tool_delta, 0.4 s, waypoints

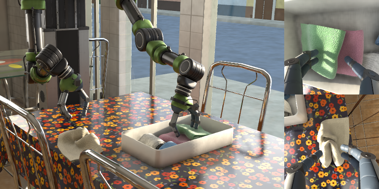R -243 489 1506, 17 95 -26, -83 0 -56, 46, tips 0 -32 146, 12 31 146, -12 31 147. L 179 553 1533, 20 97 14, -80 24 -54, 66, tips 0 42 146, 12 -41 147, -12 -41 147. Base. Camera 1391, 0 26 97, 100 -2 0

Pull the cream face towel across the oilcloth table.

R500500500500500500501t500500500i500500500m500500500 L498497451488502499499t500500500i500500500m500500500 B500500500
